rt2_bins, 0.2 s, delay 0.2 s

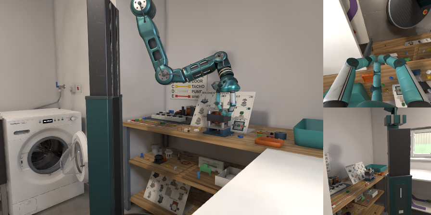R 469 -107 185, 4 4 -100, -24 97 3, 6, tips 0 -12 152, 9 5 152, -10 6 152. Base. Camera 261 -1005 296, -9 99 -10, 100 9 0

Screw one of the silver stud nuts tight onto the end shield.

0 128 128 128 128 128 128 255 128 128 128 128 128 128 128 128 128 128 128 152
